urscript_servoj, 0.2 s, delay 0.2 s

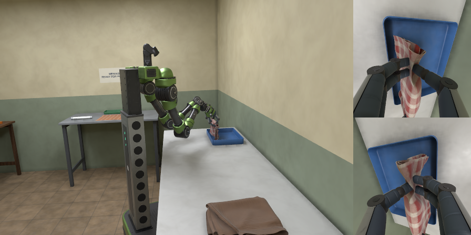R joints -37 25 98 -49 -85 -133, 617 25 161, 32 -12 -94, -86 38 -35, 0, tips 0 -6 141, 12 9 145, -12 10 145. L joints 6 23 102 29 -72 154, 690 207 161, 30 -16 -94, 85 -40 34, 1, tips 0 8 142, 12 -11 145, -12 -9 144. Torso joints 568. Base. Camera -530 -1860 709, 38 90 -21, 92 -39 -4
servoj([-0.6420, 0.4434, 1.7184, -0.8539, -1.4830, -2.3138]) # right
rq_move(255) # right
set_thumb([0.000, -0.006, 0.141]) # right
set_index([0.012, 0.009, 0.145]) # right
set_middle([-0.012, 0.010, 0.145]) # right
servoj([0.1038, 0.4030, 1.7882, 0.5030, -1.2584, 2.6916]) # left
rq_move(252) # left
set_thumb([0.000, 0.008, 0.142]) # left
set_index([0.012, -0.011, 0.145]) # left
set_middle([-0.012, -0.009, 0.144]) # left
set_torso([0.568])
set_base([0.000, 0.000, 0.0000])

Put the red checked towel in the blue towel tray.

servoj([-0.6189, 0.4253, 1.6508, -0.8481, -1.4027, -2.2655]) # right
set_thumb([0.000, 0.010, 0.132]) # right
set_index([0.012, -0.008, 0.136]) # right
set_middle([-0.012, -0.008, 0.136]) # right
servoj([0.0926, 0.3926, 1.7040, 0.5108, -1.1604, 2.6535]) # left
rq_move(255) # left
set_thumb([0.000, -0.012, 0.130]) # left
set_index([0.012, 0.006, 0.137]) # left
set_middle([-0.012, 0.007, 0.137]) # left
set_base([0.000, 0.000, 0.0002])
